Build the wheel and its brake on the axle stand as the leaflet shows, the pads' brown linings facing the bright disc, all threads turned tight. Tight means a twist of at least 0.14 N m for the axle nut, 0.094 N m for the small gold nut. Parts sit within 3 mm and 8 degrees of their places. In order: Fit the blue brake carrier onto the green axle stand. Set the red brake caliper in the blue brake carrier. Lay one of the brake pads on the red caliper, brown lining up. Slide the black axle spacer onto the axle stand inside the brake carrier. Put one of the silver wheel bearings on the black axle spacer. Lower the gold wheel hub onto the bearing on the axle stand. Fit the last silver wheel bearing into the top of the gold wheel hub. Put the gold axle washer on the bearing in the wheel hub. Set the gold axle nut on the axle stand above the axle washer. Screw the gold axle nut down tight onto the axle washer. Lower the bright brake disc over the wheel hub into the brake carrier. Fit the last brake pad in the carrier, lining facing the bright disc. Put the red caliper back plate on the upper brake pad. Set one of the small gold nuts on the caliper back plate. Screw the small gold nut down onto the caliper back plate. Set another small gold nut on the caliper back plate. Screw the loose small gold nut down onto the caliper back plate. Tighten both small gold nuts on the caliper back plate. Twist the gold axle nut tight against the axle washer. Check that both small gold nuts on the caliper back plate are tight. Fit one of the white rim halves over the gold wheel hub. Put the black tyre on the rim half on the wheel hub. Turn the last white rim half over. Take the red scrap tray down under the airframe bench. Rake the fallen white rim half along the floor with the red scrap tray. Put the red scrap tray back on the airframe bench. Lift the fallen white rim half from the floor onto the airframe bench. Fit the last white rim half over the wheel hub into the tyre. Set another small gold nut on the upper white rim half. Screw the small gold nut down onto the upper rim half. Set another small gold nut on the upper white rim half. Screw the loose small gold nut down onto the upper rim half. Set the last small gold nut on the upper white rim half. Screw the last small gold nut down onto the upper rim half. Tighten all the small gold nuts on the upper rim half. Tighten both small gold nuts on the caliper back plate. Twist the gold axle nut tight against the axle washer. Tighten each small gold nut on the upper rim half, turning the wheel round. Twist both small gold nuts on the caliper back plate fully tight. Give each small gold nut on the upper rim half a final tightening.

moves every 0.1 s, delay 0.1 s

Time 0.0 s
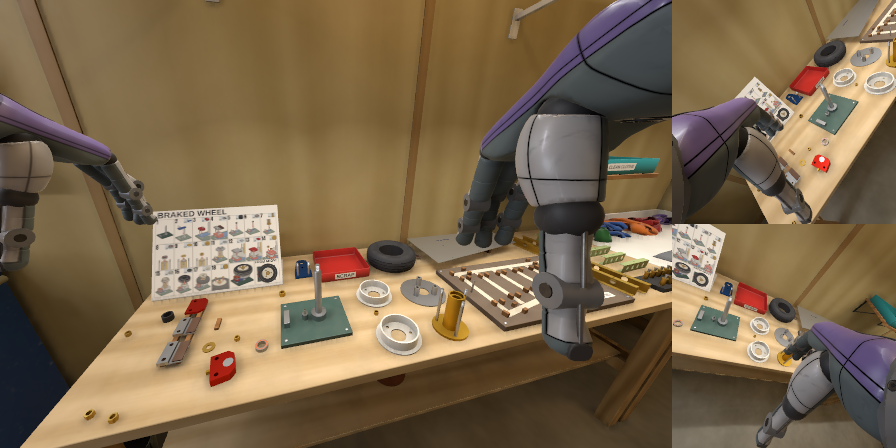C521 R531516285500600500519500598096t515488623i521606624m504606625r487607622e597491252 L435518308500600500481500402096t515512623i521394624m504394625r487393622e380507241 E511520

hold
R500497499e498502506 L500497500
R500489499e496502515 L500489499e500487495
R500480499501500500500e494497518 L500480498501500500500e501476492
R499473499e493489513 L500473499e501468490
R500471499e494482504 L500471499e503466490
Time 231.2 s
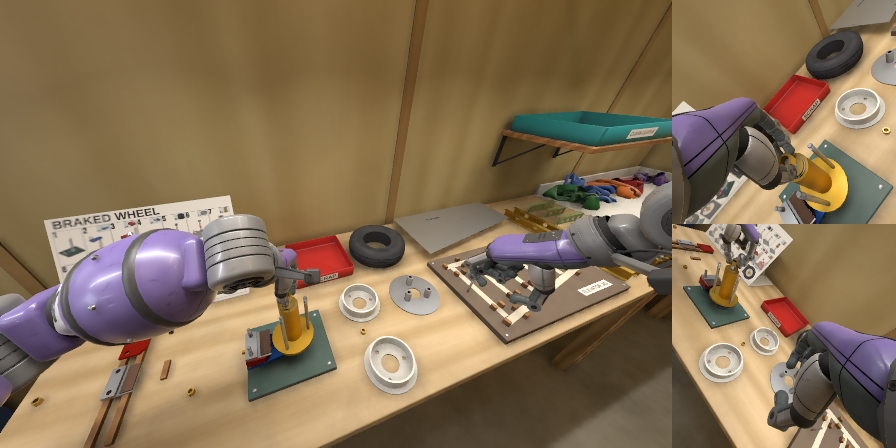C533 R569572314499600500431500572020t517523606i517571607m506543574r490540566e626532236 L477585326497600501498500400013t514469624i523443625m506441625r489457556e407557284 E501533

L500503500
L500505500
L500505500
hold
L499503500500500500500t500488497m500507498
Lt500487496i500503499m500507497
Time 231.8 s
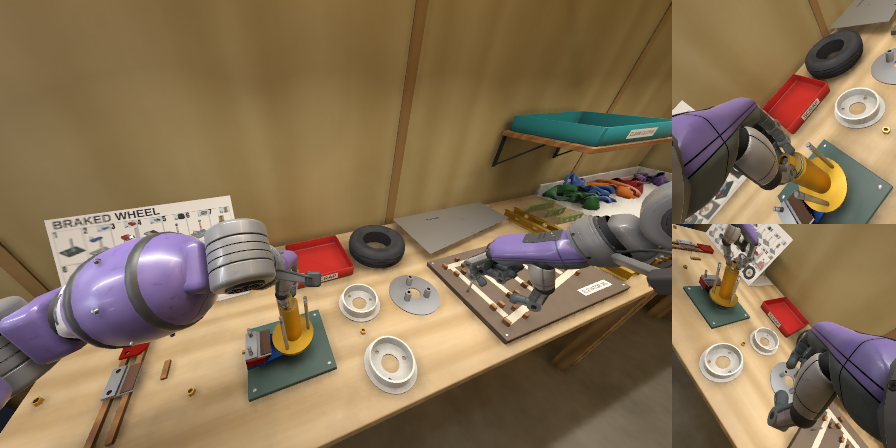C533 R569572314499600500431500572020t517523606i517571607m506543574r490540566e626532237 L477586326497600501498501400012t514469624i523443624m506441625r489457556e407558283 E501533

L499502500500501500500t500486496m500508497
L498501499499509499500
L497500499498521497500
L497501499498537497500
L497501499499548499500
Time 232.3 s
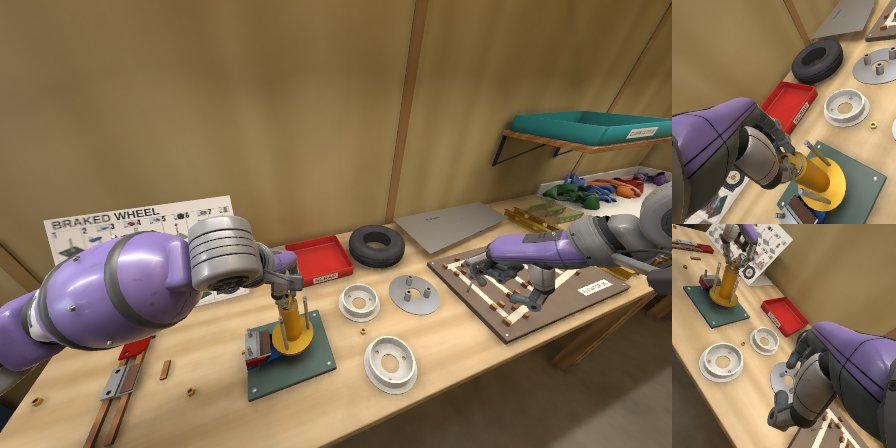C533 R569572314499600500431500572020t517523606i517571607m506543574r490540566e626532236 L477586326500600500477500403012t516468624i524443625m506441625r489457556e403557280 E501533

L497501499500553500500
L498501500500554499500
L498501501500554499500t497489497i499506499m500510496
L497501501500553499500
L498501502500555499500
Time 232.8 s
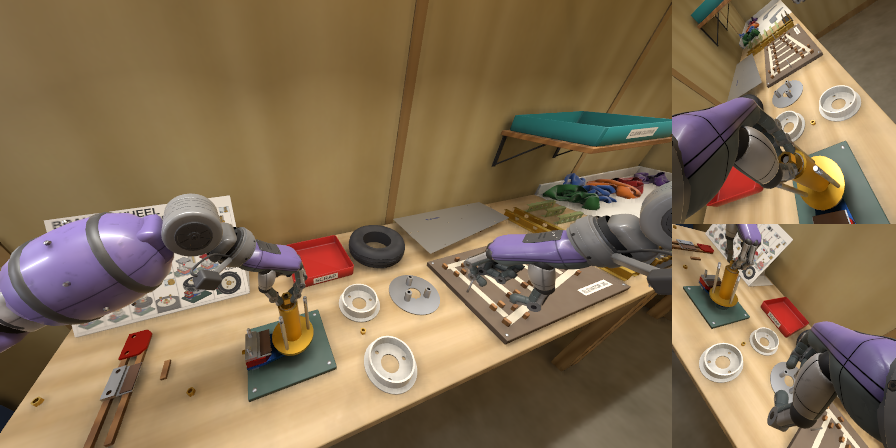C533 R569572314499600500431500572020t517523606i517571607m506543574r490540566e626532236 L477586326500600500408500460012t516467624i524442625m506440625r489457556e395552275 E501533

L498501502500555500500
L498501502500555500500e532498530
L498501502500556500500
L499501502500557500500
L500501502500557500500e542484530
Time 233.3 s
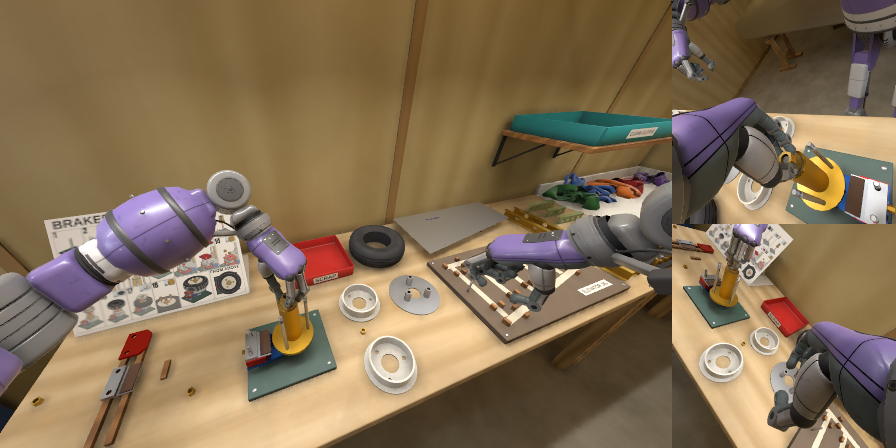C533 R569572314500600500431500572020t517523606i517571607m506543574r490540566e626532237 L477586326500600500416500555012t516467624i525442626m507440625r489457556e409552287 E501533

L500501502500556500500e537469527
L500500502500555500500e535461524
L500500502500537501500e524471515
L500500502500517501500
hold
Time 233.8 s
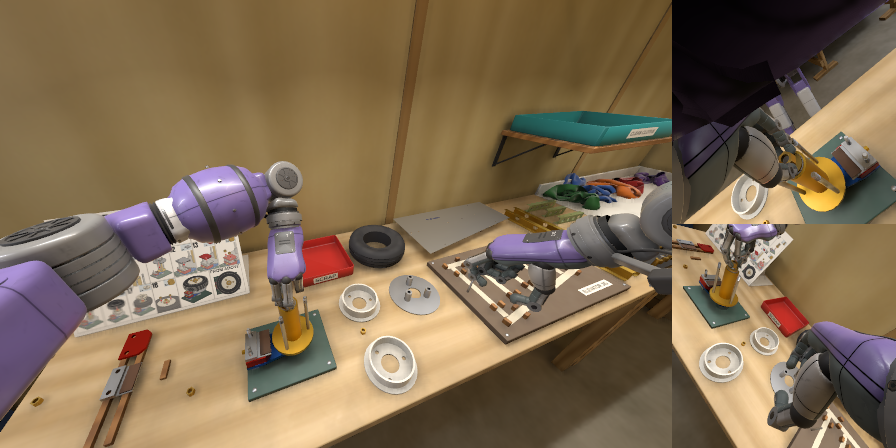C533 R569572314499600500431500572020t517523606i517571607m506543574r490540566e626532236 L477586326500600499483501599012t516467624i525442626m507440626r489457556e426539299 E501533

hold
L500501502501498500500t497491497i498505498m499509496
L500501502501496500500t499496499i499502499m500504498e497494499
L500501502500493500500t500501500i500499500m501500500e496491499
L500501502500488500500m500499500
